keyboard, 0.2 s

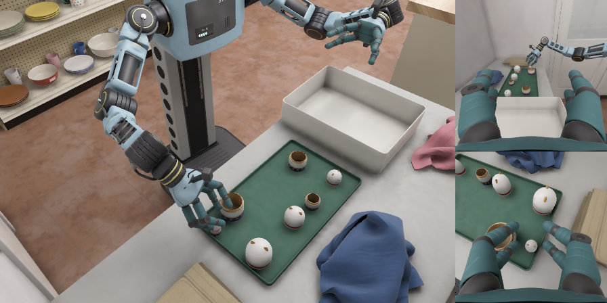R -39 703 471, 64 74 -21, -31 0 -95, 35, tips 19 -26 131, 19 26 131, -19 27 131, -19 -28 131. L 325 535 895, -68 7 -73, -73 3 68, 112, tips 19 66 131, 19 -66 131, -19 -66 131, -19 66 131. Camera 1589, -2 72 69, 100 2 0

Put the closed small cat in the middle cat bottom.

R> f1 q1
